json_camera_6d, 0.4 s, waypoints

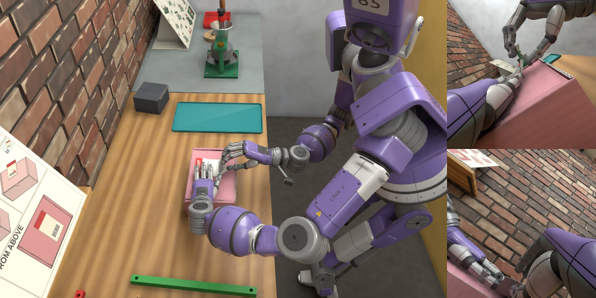R 14 47 1202, -86 36 36, -51 -63 -58, 19, tips 15 29 124, 21 64 126, 4 63 125, -13 64 122. L -52 156 1223, -1 36 93, 4 93 -36, 30, tips 56 -103 75, 27 -143 96, 4 -154 102, -18 -144 97. Base. Camera 1752, -1 -73 -69
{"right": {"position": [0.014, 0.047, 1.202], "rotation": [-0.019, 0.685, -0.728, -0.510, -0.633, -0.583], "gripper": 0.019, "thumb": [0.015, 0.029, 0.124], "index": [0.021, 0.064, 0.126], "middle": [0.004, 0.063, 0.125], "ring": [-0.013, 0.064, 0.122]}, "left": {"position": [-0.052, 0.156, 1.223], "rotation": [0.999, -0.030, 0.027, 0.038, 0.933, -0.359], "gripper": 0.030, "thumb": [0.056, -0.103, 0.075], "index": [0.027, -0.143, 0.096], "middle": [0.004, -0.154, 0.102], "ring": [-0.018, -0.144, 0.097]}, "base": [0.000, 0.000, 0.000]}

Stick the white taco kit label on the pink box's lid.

{"right": {"position": [0.043, 0.049, 1.201], "rotation": [-0.019, 0.685, -0.728, -0.510, -0.633, -0.582], "gripper": 0.019, "thumb": [0.015, 0.030, 0.124], "index": [0.021, 0.064, 0.126], "middle": [0.004, 0.063, 0.125], "ring": [-0.013, 0.064, 0.121]}, "left": {"position": [-0.050, 0.167, 1.229], "rotation": [0.999, -0.041, 0.025, 0.048, 0.907, -0.418], "gripper": 0.014, "thumb": [0.056, -0.105, 0.073], "index": [0.025, -0.131, 0.108], "middle": [0.004, -0.145, 0.110], "ring": [-0.019, -0.136, 0.106]}, "base": [0.000, 0.000, 0.000]}
